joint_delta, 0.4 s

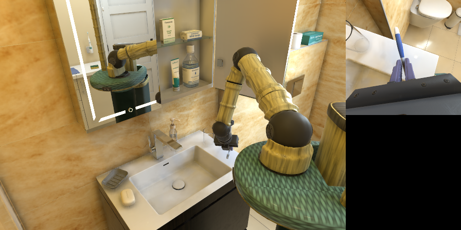R joints 79 68 20 124 50 -56 -20, 176 -427 72, -25 -52 -82, -96 24 14, 9. Torso joints 933. Camera 282 616 809, 16 -87 -46, -99 -15 -5

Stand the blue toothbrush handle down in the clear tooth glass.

R444436451482589555282498
